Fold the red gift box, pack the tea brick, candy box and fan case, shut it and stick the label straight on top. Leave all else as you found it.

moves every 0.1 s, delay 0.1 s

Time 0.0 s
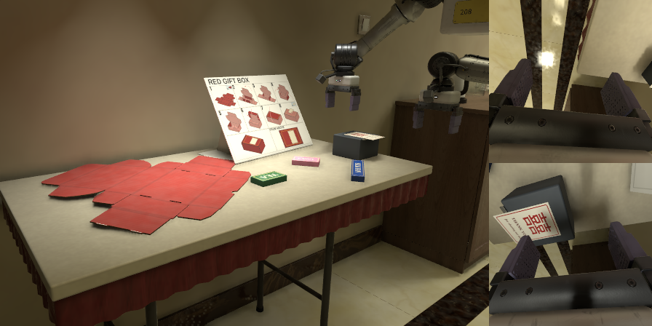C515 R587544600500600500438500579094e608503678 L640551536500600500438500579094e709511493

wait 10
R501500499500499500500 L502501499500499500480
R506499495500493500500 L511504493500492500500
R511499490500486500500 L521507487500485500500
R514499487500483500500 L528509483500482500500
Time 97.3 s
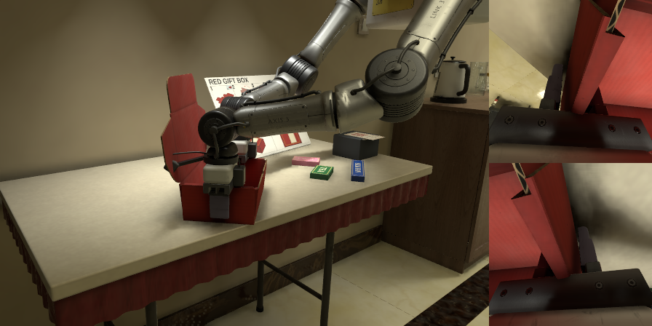C515 R497579500500600498513502599023e543514567 L490579444500600500513500599023e568512429

R502509502 L502514500
R502505502 L502517500
R502504501 L503518500
R502503501
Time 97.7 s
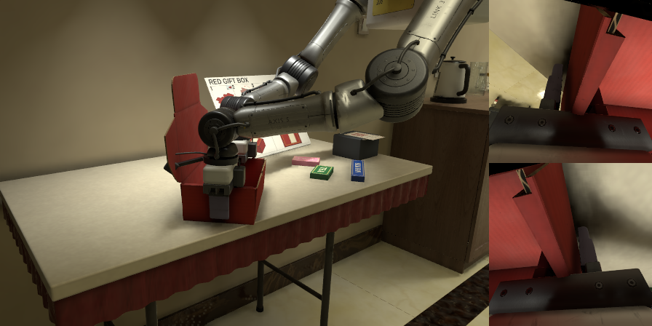C515 R497579500500600498513502599023e542514567 L490579443499600500513500599023e568512429

R502502501
R502501501 L503516500
R502500501 L503511500
R502498501 L503505500
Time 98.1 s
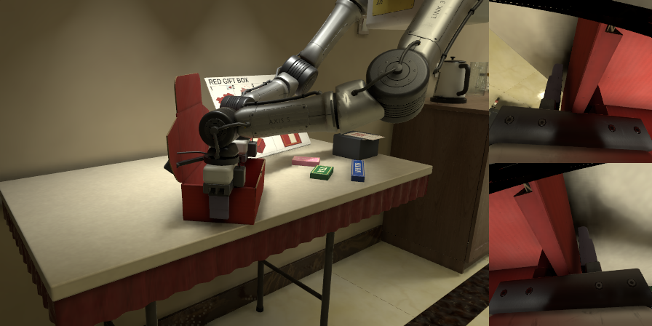C515 R497579500500600499514501599023e542515567 L490579443499600500513500599023e568512429

R502497500 L503500500
R501497500 L503496500
R501498500 L502496500
hold
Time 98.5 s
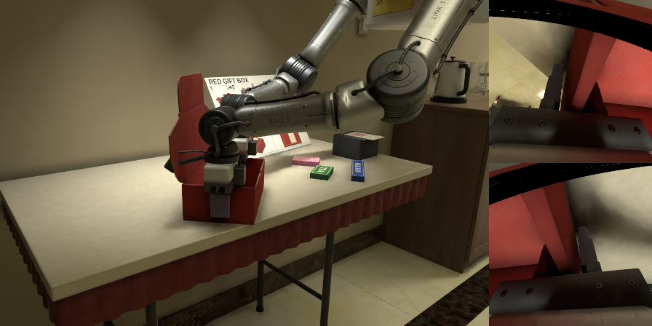C515 R498578500500600500514501599023e542515567 L490578443500600500513500599023e568512429

hold
hold
hold
hold
hold
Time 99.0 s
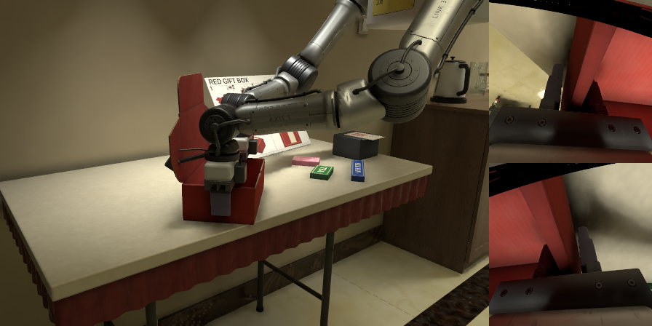C515 R498577500500600500514500599023e542514567 L490578443500600500513500599023e568512428

R500502500
hold
hold
hold
R502479500500500500509 L502479500500500500540
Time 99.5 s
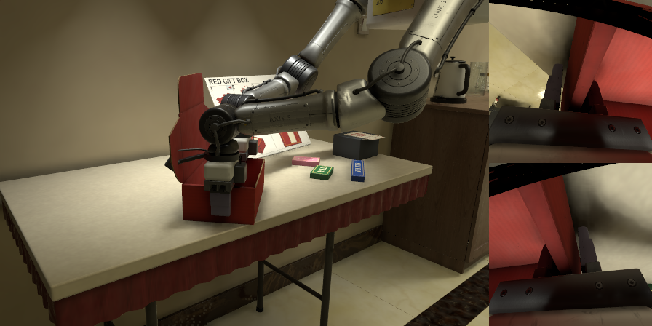C515 R498578500500600500514500599023e542514567 L490578443500600500513500599023e568512429

R504458500500499500500e492496514 L505457501500500500540
R502450502499496502500e489494519 L508451505500503500540
R501455505498493504500 L513459513500508500540
R500466510496490505500 L519475523500513500537
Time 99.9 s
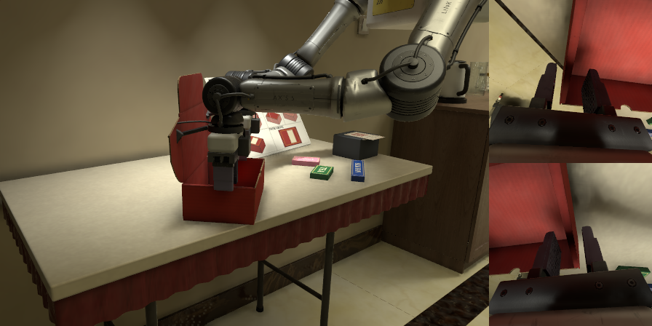C515 R499561501498600498510502600032e540513572 L493562445500600500517500599041e571510423

R499476512495487506500 L523491530500517499500e508502494
R498483513495485507500 L524500533500518499500
R497486512494485508500 L523502533501518500500
R497488511494486508500 L523502532501518500500
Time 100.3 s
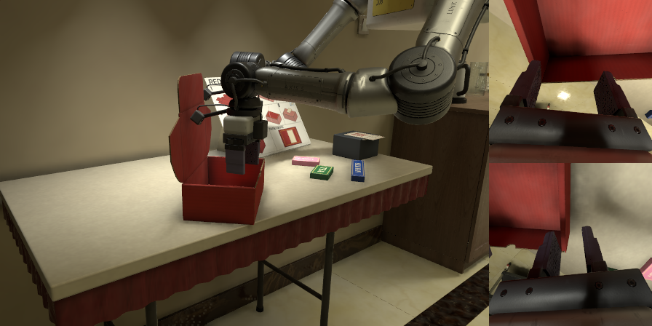C515 R498550506488599488487510599032e537512586 L504558459500600500543500590074e576511420

R498489512494486507500 L524502532500518500500
R497488512494485507500 L524502533500519499500
R497487512494485508500 L523502533500519499500
R497487512494486508500 L522502532500518500500
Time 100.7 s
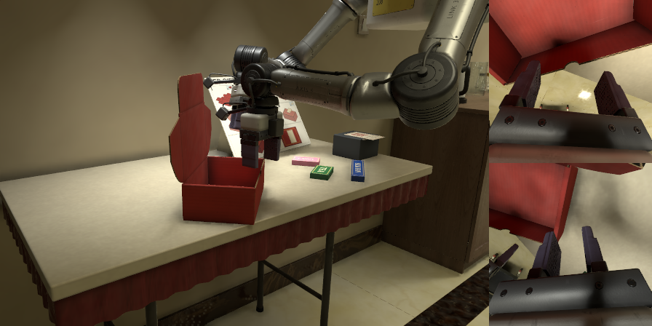C515 R497546510482596478468516593032e537512594 L512558471500600500563500578074e577513422

R497487511494486508500 L523502532500518500500
R498487511495485508500 L523502532500518500500
R498487512495485507500 L523501532501518500500
R497488512494486507500 L523501532501518500500
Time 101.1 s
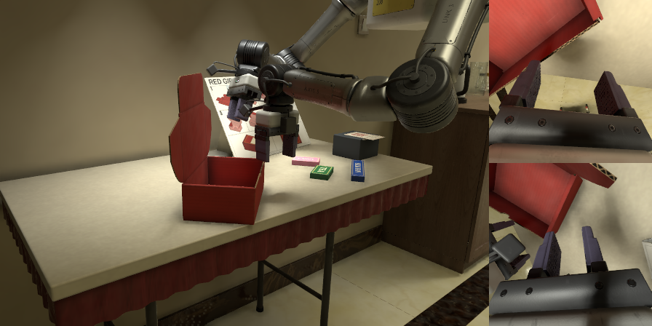C515 R496539516477590464444518581032e538508607 L523559487500600500583500555074e578516426

R496489511494486508500 L523502532500518499500
R496490510494485508500e500488523 L523502532500518499500
R494491509494485507500 L523502532500518500500
R493493508494486507500 L523502532500518500500
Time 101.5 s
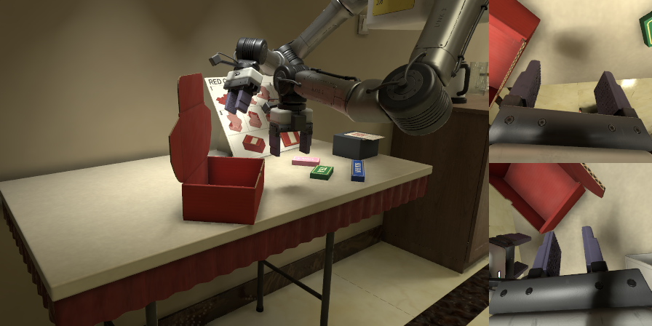C515 R494535520476584451426517565032e538504617 L533560500500600500595500531074e577518431

R492496507494486508500 L523502532500518500500
R491497506494486508500 L523503531500518500500
R489499505494485507500 L523506529500518500500
R487501504494485507500 L523510527500518500500
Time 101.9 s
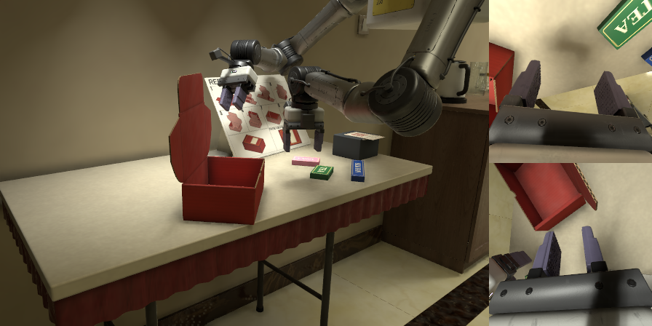C515 R491534522478578441414514549032e538501622 L542561512500600500600500508074e576520437

R486502503494485508500 L523514525500518500500
R486504502494485508500 L523518523500518499500
R485505502494486508500 L523521522501518500500
R483505503494486508500 L523524520500518500500
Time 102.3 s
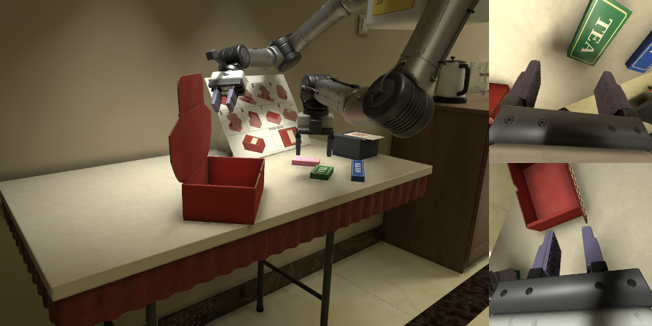C515 R484535524485569429404506526032e536498624 L552569524500600500598500478074e575522445

R485504502495486507500 L523523518500517500500
R490502501497491505500 L514515511500511500500
hold
hold
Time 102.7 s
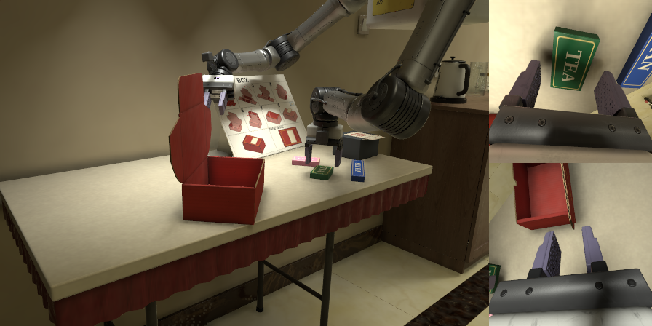C515 R480536524490564424401500513032e535497623 L559575529500600500593500462074e576523449

hold
hold
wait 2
R500500501
hold
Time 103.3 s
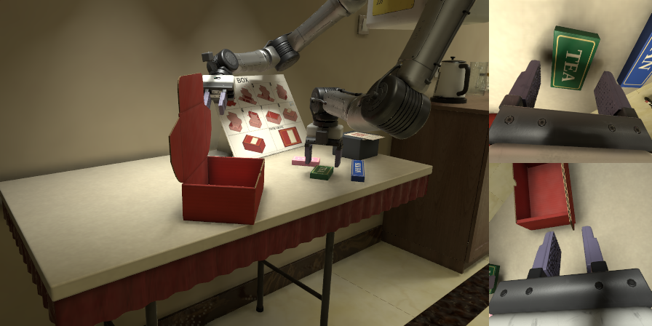C515 R480536524490564424401500513032e535497623 L559575529500600500593500463074e576523449

hold
hold
L501508502
L501515503
L501518503
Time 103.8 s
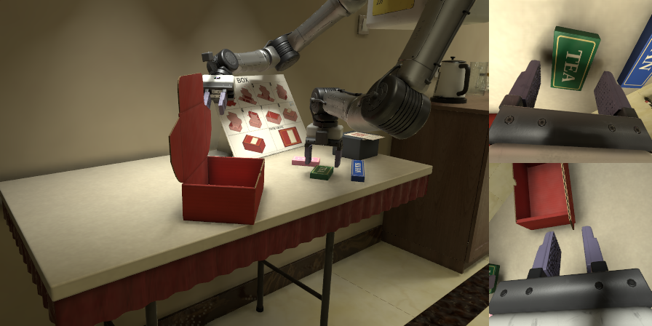C515 R480536524490564424401500513032e535497623 L559577529500600500593500463074e577524450

L500516501
L500509500
L500503500
hold
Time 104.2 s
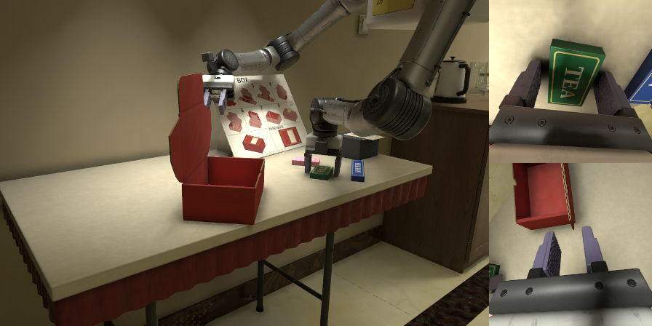C515 R480536525490564424401500513032e535497623 L559582529500600500593500463074e577524451

hold
L500500500500500500496
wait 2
L500500500500500500496
L500500500500500500496
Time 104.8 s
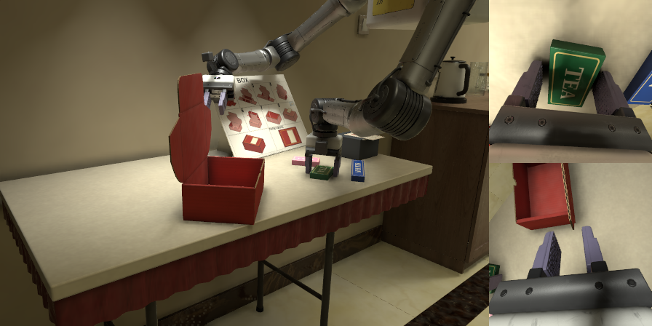C515 R480536525490564424401500513032e535497623 L559583529500600500593500463067e577524451

L500500500500500500496
L500500500500500500496
L500500500500500500496
L500500500500500500496
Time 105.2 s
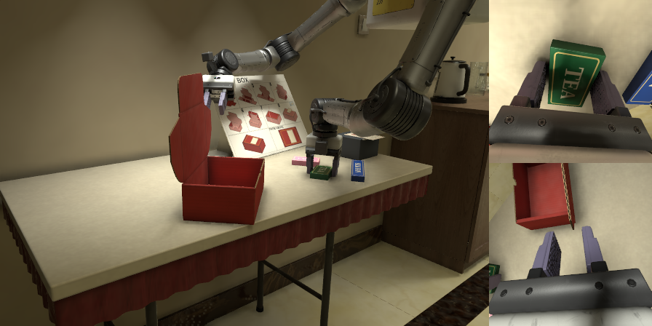C515 R480536525490564424401500513032e535497623 L559583529500600500593500463059e577524451

L500500500500500500496
L500500500500500500496
L500500500500500500496
L500500500500500500496
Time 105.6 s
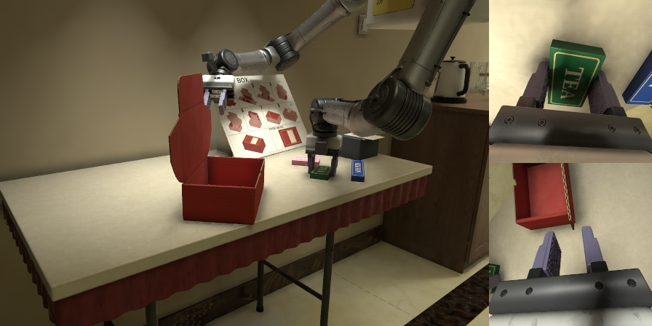C515 R480536525490564424401500513032e535497623 L559583529500600500593500463054e577524451

L500500500500500500496
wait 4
L500481500
L498464498500499500500
L487459490500498499500
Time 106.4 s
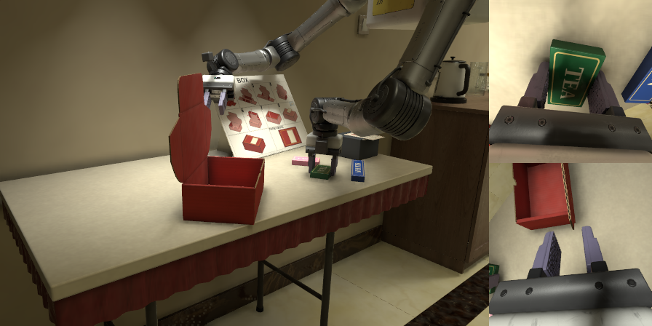C515 R480536525490564424401500513032e535497623 L559580529500600500593500463052e577524450

L476464480500497499500
L468471472500496499500
L464477469499495499500
L462482468499495498500
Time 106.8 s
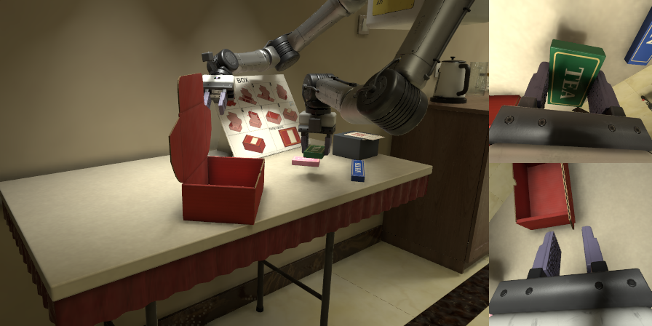C515 R480536525490564424401500513032e535497623 L548563520501600500595499467052e570518441

L460485468499495498500
L458489468500495499500
L458493469500495499500
L457497469499495499500
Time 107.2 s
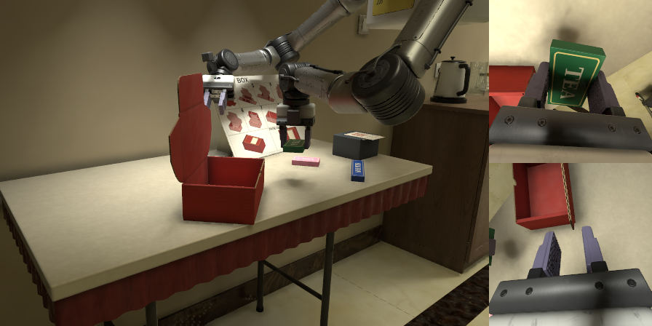C515 R480536525490564424401500513032e535497623 L531558507504600500597496475052e565512433

L456499470499495499500
L455500470500495499500
L456501470500495499500
L456502470499495499500
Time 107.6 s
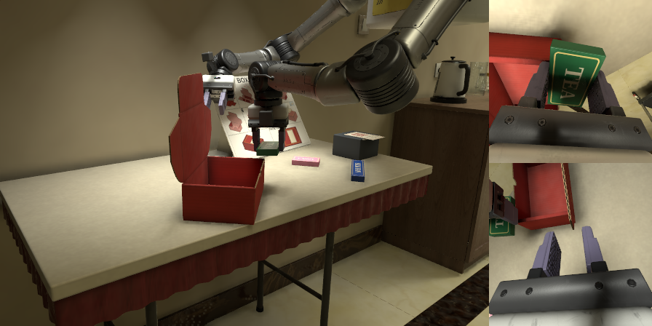C515 R480536525490564424401500513032e535497623 L513557494506600500598494482052e560506430

L459501473499496499500
L474500484500497500500
L491500494
hold
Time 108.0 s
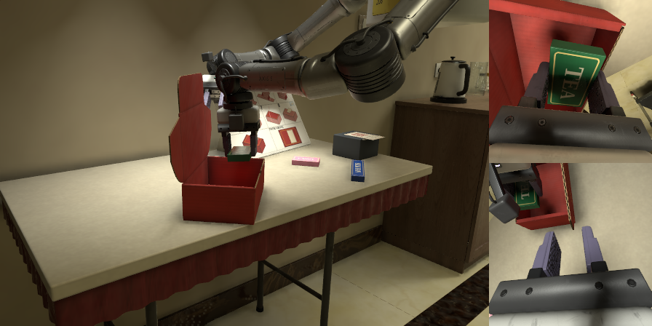C515 R480536524490564424401500513032e535497623 L499558485507600499599493487052e556503430

R501500500
L500502500
L501514500
L502527500
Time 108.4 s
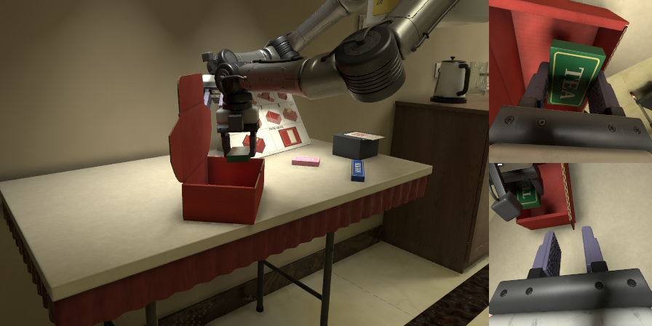C515 R480536524490564424401500513032e535497623 L499559484507600499599493487052e556503431

L503533500
L503533500
L502531500
L502528500
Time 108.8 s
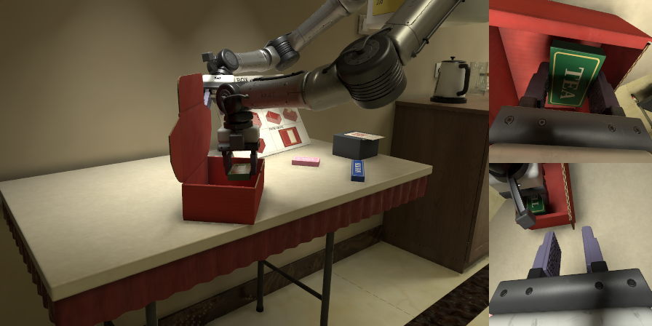C515 R480536524490564424401500513032e535497623 L500572484507600499599493487052e558507435

L502522499
L501515499
L501508500
hold
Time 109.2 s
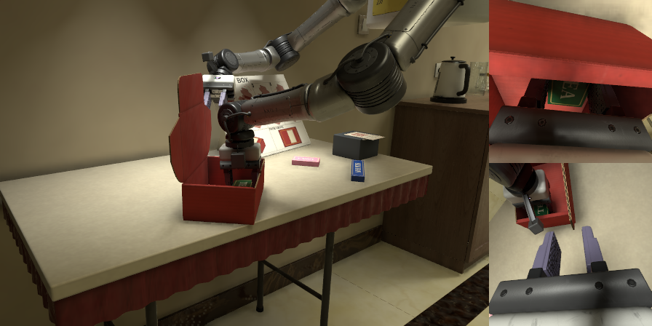C515 R480536525490564424401500513032e535497623 L501581484507600499599493487052e559509437

L500500500
hold
L500500499500500500510
L500500499500500500507
hold
L500500500
hold
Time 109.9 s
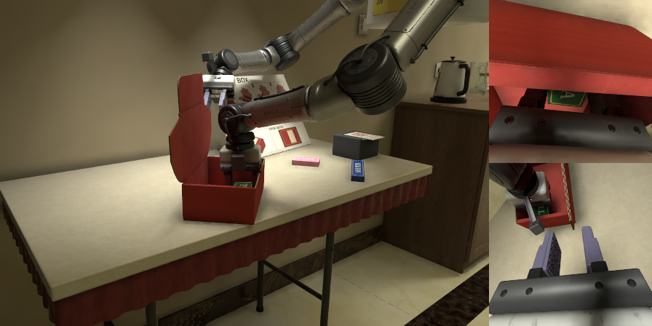C515 R480536524490564424401500513032e535497623 L501581484507600499599493487054e559509437

hold
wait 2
Le496496498
Le491491495
Le488487494
